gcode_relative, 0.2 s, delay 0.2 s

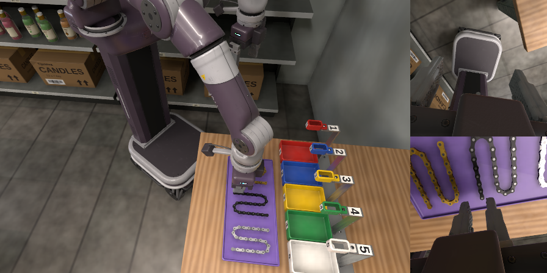R 573 -227 841, 0 1 -100, 55 -84 -1, 22. L 382 35 995, 0 0 -100, 0 -100 0, 94. Camera 683 -502 1450, -37 45 -81, 77 64 0

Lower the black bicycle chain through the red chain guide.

T1 G91 G1 X-1.9 Y-4.2 Z-12.6
